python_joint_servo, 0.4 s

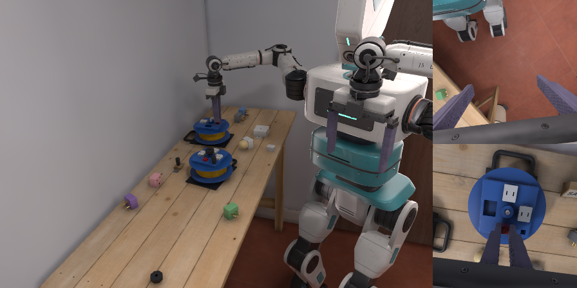R joints 82 132 -84 103 -85 89 32, 112 -644 116, 0 0 -100, -87 -49 0, 15. L joints 140 41 -103 110 132 -97 68, 337 159 325, 0 0 -100, 0 100 0, 128. Torso joints 323. Base. Camera 1082 537 794, -55 -69 -47, -75 65 -7
right.servo_j([1.430, 2.308, -1.460, 1.805, -1.478, 1.559, 0.558])
right.gripper.move(0.015)
left.servo_j([2.446, 0.707, -1.798, 1.928, 2.306, -1.686, 1.187])
left.gripper.move(0.128)
torso.move(0.323)
base.move(0.000, 0.000, 0.000)

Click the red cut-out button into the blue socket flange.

right.servo_j([1.433, 2.308, -1.482, 1.807, -1.484, 1.541, 0.557])
right.gripper.move(0.000)
left.servo_j([2.452, 0.701, -1.794, 1.914, 2.313, -1.697, 1.184])
torso.move(0.318)
